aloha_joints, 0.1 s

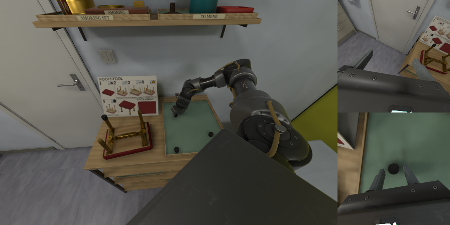R joints 86 63 -118 99 -45 -20 -48, 519 -483 858, 33 -6 -94, -19 -98 0, 50. L joints 2 108 26 138 -55 -6 -47, 473 393 1266, 79 -17 -59, -27 -96 -9, 110. Torso joints 790. Base. Head -41 46. Camera 112 -53 1487, 52 -45 -72, -66 -76 0
[0.031, 1.889, 0.457, 2.414, -0.962, -0.111, -0.827, 1.00, 1.506, 1.106, -2.051, 1.732, -0.788, -0.351, -0.833, 0.45, 0.790, 0.000, 0.000, 0.000, -0.715, 0.804]

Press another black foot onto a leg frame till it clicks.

[0.032, 1.888, 0.457, 2.415, -0.963, -0.111, -0.828, 1.00, 1.480, 1.090, -2.052, 1.700, -0.758, -0.348, -0.848, 0.45, 0.790, 0.000, 0.000, 0.000, -0.713, 0.804]
